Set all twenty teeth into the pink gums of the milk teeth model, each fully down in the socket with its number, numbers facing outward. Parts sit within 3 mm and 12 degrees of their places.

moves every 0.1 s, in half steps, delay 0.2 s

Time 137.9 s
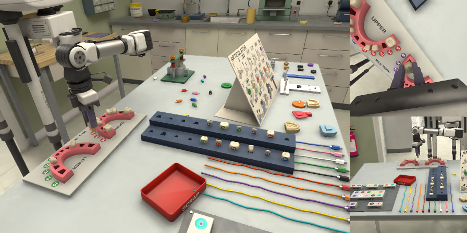C531 R422605412501600500572499430021e464556492

R467520492500456500500
R484512496500438500500
R495504499498416501500e497486499
R500500500498404501500
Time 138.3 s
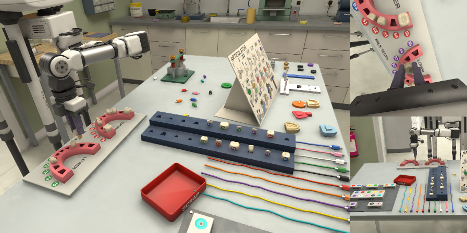C531 R414609411500600500591500459021e462556487

R502498499500400500500e496474505
R502500499499400498500
R500498500499400498500
R498500501498402501500e496478505
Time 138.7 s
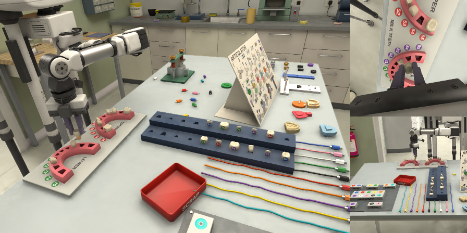C531 R414609410500600500596500527021e461551488

R500500500498402501500
R502500499499400498500
R500500500499400498500e492472502
R500500500500400500500
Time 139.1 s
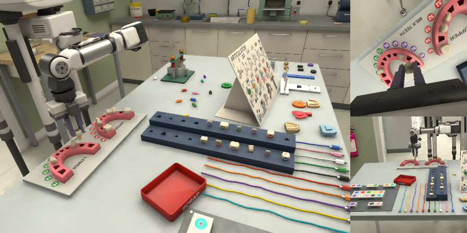C531 R414609411500600500556500583021e460547488

R500498500498408501500e501502502
R500500500498440501500
R500500500500476500500
hold
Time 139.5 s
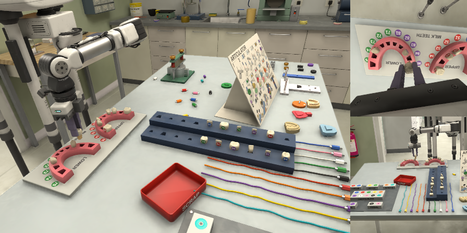C531 R414609410500600500499500600021e459546489

hold
R498514501
R497526502
R497532502
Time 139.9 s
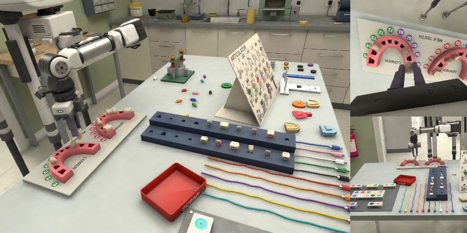C531 R414610411500600500497500600021e459546488

R498528501
R500526500
R500526500
R500524500
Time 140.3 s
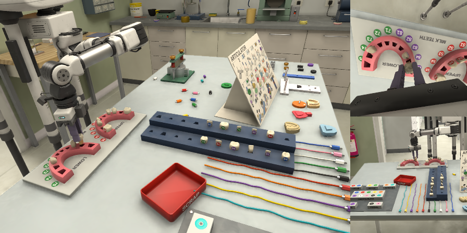C531 R413616411500600500497500600021e460549488

R500524500
R500524500
R500524500
R500516500
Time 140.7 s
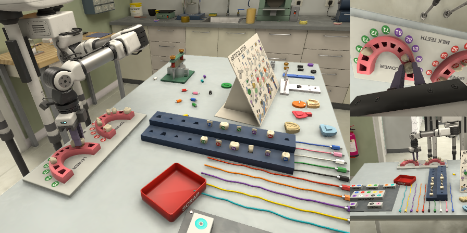C531 R413620411500600500497500600021e461552487

R500510500500498500500
hold
R500510500500500500500
hold
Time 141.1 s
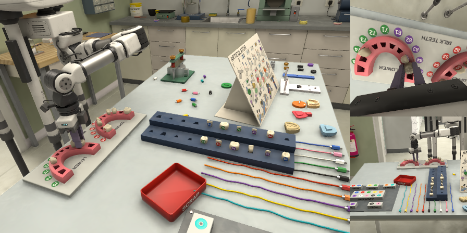C531 R413621411500600500496500600021e461552487

R502506499
R502502499500500500510
R500502500500500500509
hold
R500500500
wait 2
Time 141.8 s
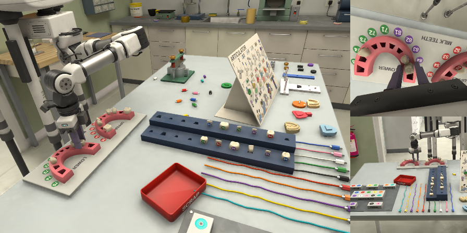C531 R413622411500600500497500600031e461552487

hold
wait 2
R500490500
R500478500
R500462500
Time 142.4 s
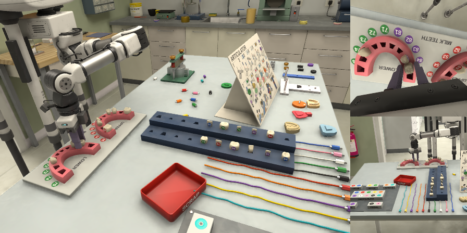C531 R413621411500600500497500600030e461552487

R500452500
R500446500e493470504
R500448500
R500460500
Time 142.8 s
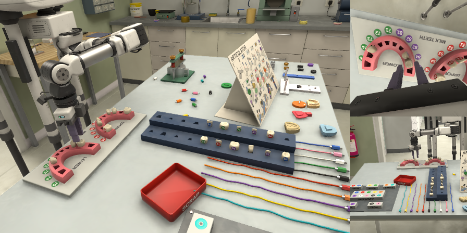C531 R413612411500600500497500600030e460548488

R500474500
R500486500
hold
hold
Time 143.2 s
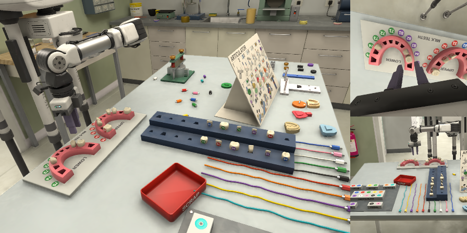C531 R413605411500600500497500600030e459545489

hold
B504499497
B514497489
B529493476
B543490464
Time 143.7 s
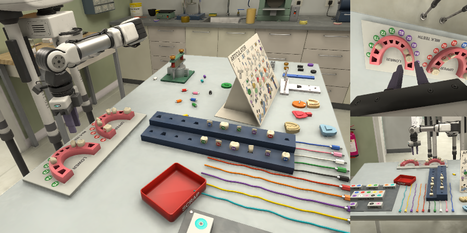C531 R414605409501600500498500600030e461545486

B553487456
B559485452
B560484451
B556485453
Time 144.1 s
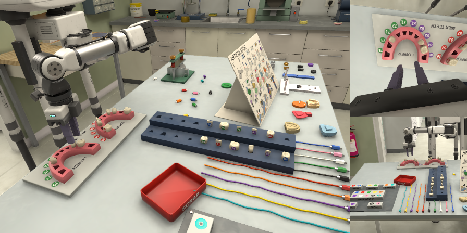C531 R419605392500600500509500600030e474545463

B548488459
B536491469
B522495482
R498498501
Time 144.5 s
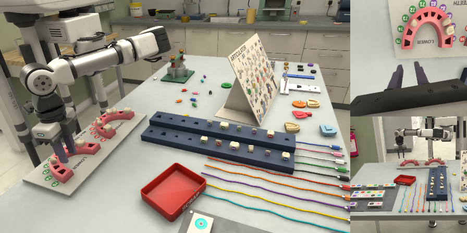C531 R422606372500600500521500598030e485545437

hold
hold
hold
hold
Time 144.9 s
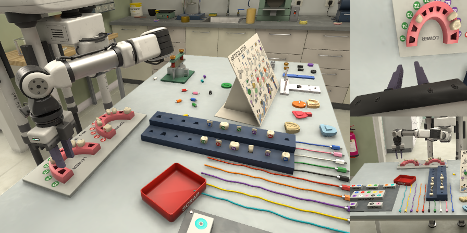C531 R421605371500600500522500597030e486545434

hold
hold
R515500502502516499497
R534500506503530501500
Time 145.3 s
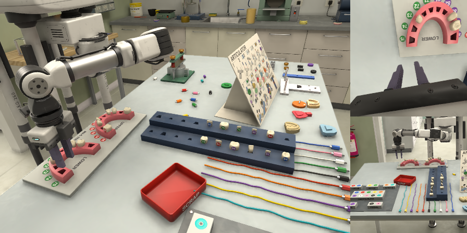C531 R421605371500600500522500598030e486545434

R556500509503538501500
R574500512503538501500
R594500514504538500500e535512551
R605500517504538500500e537514559
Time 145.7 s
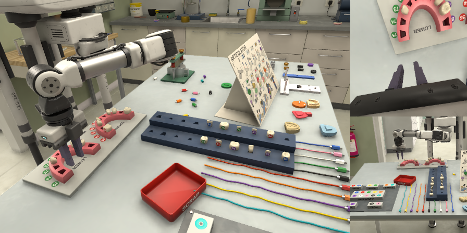C531 R432605372500600501545499589027e491548440

R611500518503538498500e536516560
R611502518502538499500e531514561
R611500515503540498500
R611500515503540498500
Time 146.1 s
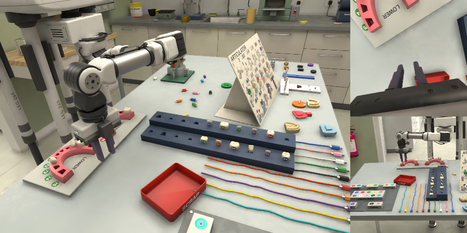C531 R454605376501600503567497574027e498551452

R610500516503538498500
R610500516502538499500e517510548
R610500516502538499500e513506541
R610500516503538498500e510504536
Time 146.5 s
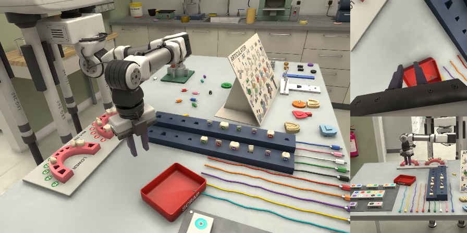C531 R477605379503600504585495553027e502554462

R612500517503538498500e508508530
R611500515503540498500e507510528
R610500516501540497500e506506522
R610500516501538497500e505506520
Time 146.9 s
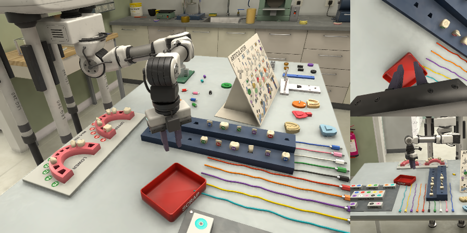C531 R500605382505600504596494527027e504556469

R611500515501538497500e504506514
R611500515501540497500e502506508
R610500516501540497500e501506506
R610500516501538497500e501506497
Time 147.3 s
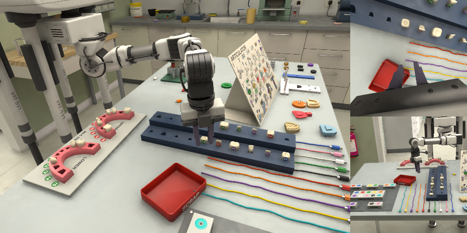C531 R523605385508600503600492500027e505557472

R609504515501538497500e499506491
R609508512500540496500e499506482
R608518513500540496500e498512478
R602526512498538497500e499520470
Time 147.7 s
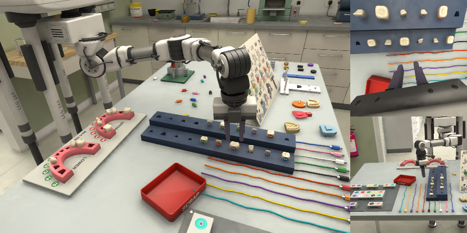C531 R546606388510599501596490473027e505559470

R588536511499538498500e495520473
R571540507498540497500e498522473
R550534503500540496500
R532524499500542496500
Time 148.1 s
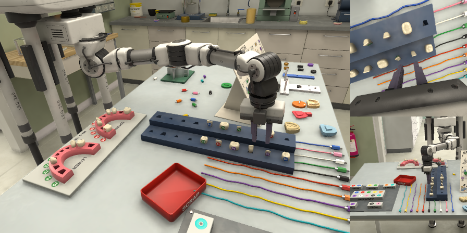C531 R565612391512599497585489448027e504563464

R515512498502558496500
R504504500507574496500
R500500500510584497500
R500500500511586496500e500494500
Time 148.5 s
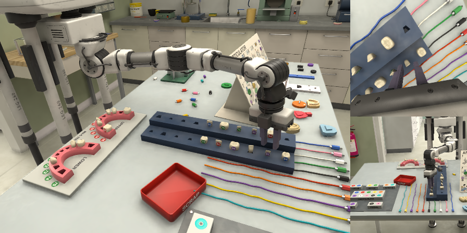C531 R570616391513599494557488419027e504566463

R500500500511588496500
R500498500511588496500
R500500500510586497500
R499500498510580497500
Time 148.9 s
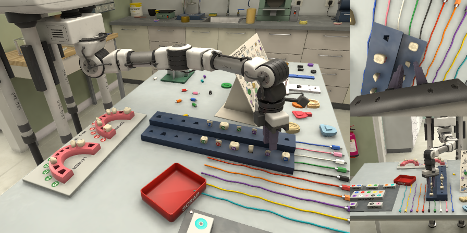C531 R570615391513599495498495400027e504565463

R500500500506552499500
R500500500503522498500
hold
R500500500500500500500
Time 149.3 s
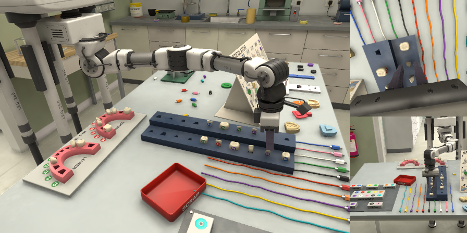C531 R570615391513599494461500408027e504566463

R500500500
hold
hold
hold
hold
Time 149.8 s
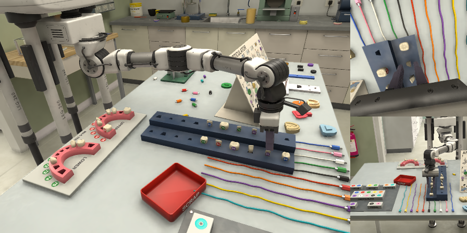C531 R570616391513599494461500408027e504566463

R499500503e500492504
hold
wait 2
R499514498
R499528498
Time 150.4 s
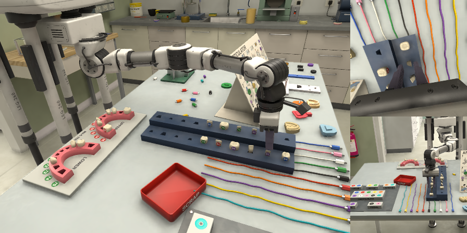C531 R570615391513599494461500408027e504565464

R500536500
R500532500
R500526500
R500518500
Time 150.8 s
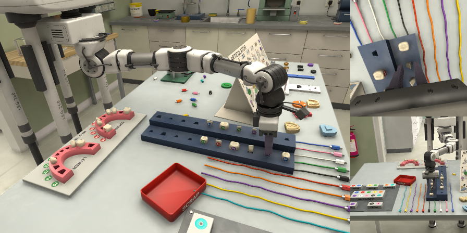C531 R569621391513599494461500408027e505568464

R500508500500498500500
hold
R500500500
R500500500500500500473
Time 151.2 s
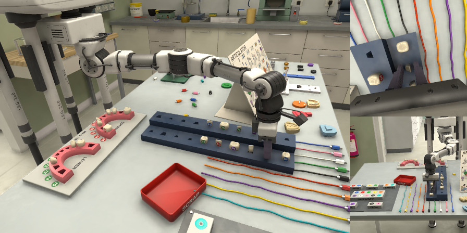C531 R569624391513599494461500408027e505569464

hold
hold
hold
hold
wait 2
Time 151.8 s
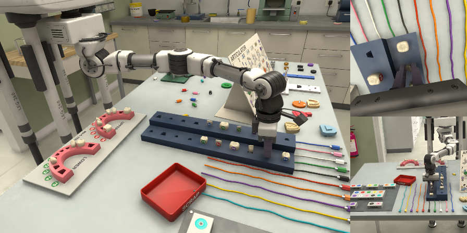C531 R569624391513599495461500408013e505569464

hold
R500486500
R500468500500502500500
R497442499500508500500
R488426500500516500500e498460508
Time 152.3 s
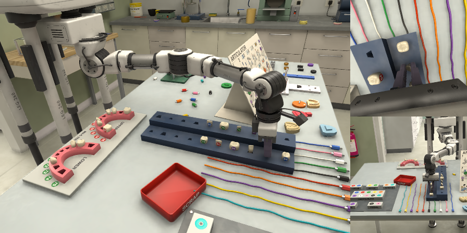C531 R569622391513599495461500408013e505568464

R463420501500522500500e502456531
R436426505500526500500e507460554
R412450508501528502500e508476568
R397476507501530502500e505486571
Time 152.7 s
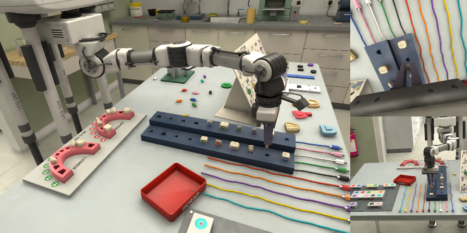C531 R564608391513599493450500413013e505560470

R390492507499530503500e505496564
R387498509499530503500e503498556
R387500509501530502500e501500548
R386502507501530502500e500502539
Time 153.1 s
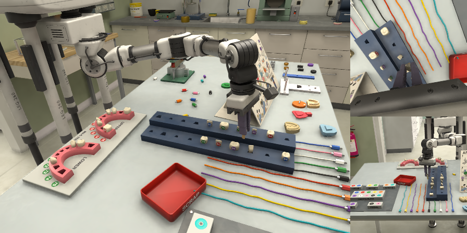C531 R543602393511599491433500425013e506558484

R387502506499530503500e501504532
R387502506499530503500e499502526
R386502507501530502500e500502519
R386500507500530500500e500504512
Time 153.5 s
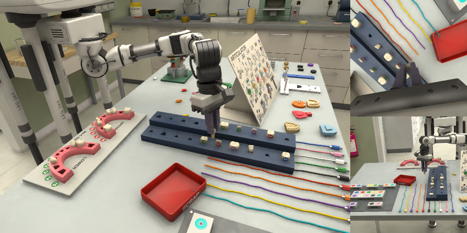C531 R520602395508599489419500441013e506558491

R387500506500528500500e500502504
R387502506501528502500e501502497
R386500507499530503500e499498491
R386500507499530503500e500498484
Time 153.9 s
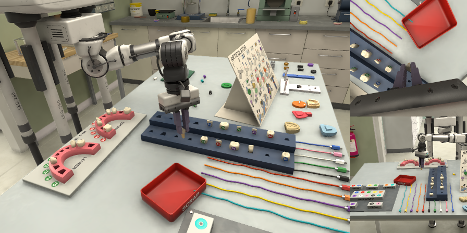C531 R497603396507599487409501459013e506558492

R386500507501530502500e501494478
R387500506501530502500e501494469
R387500506500530500500e500496461
R388500508500530500500e499496454
